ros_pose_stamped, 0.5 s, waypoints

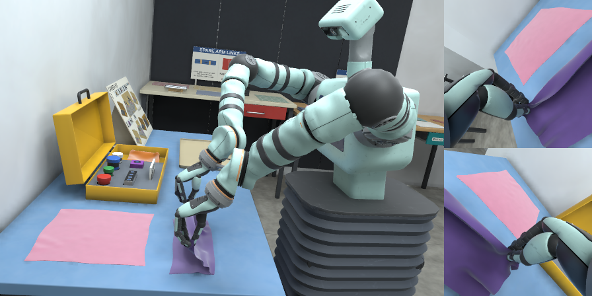R 517 104 67, 0 -1 -100, 100 -1 0, 0, tips 12 33 105, 18 41 105, 4 40 106. L 519 296 66, 0 0 -100, -100 1 0, 0, tips 13 -30 105, 18 -42 105, 3 -39 104. Base. Camera 585 1015 488, -15 -95 -28, -99 13 11
right_pose: {position: {x: 0.5172, y: 0.1039, z: 0.0670}, orientation: {x: 0.711, y: 0.703, z: -0.002, w: 0.002}}
right_gripper: {position: 0.0000}
right_thumb: {thumb_x: 0.0120, thumb_y: 0.0327, thumb_z: 0.1053}
right_index: {index_x: 0.0183, index_y: 0.0414, index_z: 0.1053}
right_middle: {middle_x: 0.0035, middle_y: 0.0401, middle_z: 0.1057}
left_pose: {position: {x: 0.5193, y: 0.2959, z: 0.0661}, orientation: {x: 0.703, y: -0.711, z: 0.000, w: 0.001}}
left_gripper: {position: 0.0000}
left_thumb: {thumb_x: 0.0128, thumb_y: -0.0301, thumb_z: 0.1052}
left_index: {index_x: 0.0178, index_y: -0.0416, index_z: 0.1053}
left_middle: {middle_x: 0.0034, middle_y: -0.0393, middle_z: 0.1044}
base: {forward: 0.0000, left: 0.0000, turn_left: 0.000}

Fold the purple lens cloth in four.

right_pose: {position: {x: 0.5148, y: 0.1040, z: 0.0718}, orientation: {x: 0.711, y: 0.703, z: -0.002, w: 0.003}}
right_thumb: {thumb_x: 0.0137, thumb_y: 0.0492, thumb_z: 0.0989}
right_index: {index_x: 0.0167, index_y: 0.0306, index_z: 0.1006}
right_middle: {middle_x: 0.0040, middle_y: 0.0345, middle_z: 0.1025}
left_pose: {position: {x: 0.5158, y: 0.2967, z: 0.0711}, orientation: {x: 0.705, y: -0.709, z: 0.000, w: 0.001}}
left_thumb: {thumb_x: 0.0145, thumb_y: -0.0455, thumb_z: 0.0993}
left_index: {index_x: 0.0165, index_y: -0.0314, index_z: 0.1009}
left_middle: {middle_x: 0.0037, middle_y: -0.0376, middle_z: 0.1033}
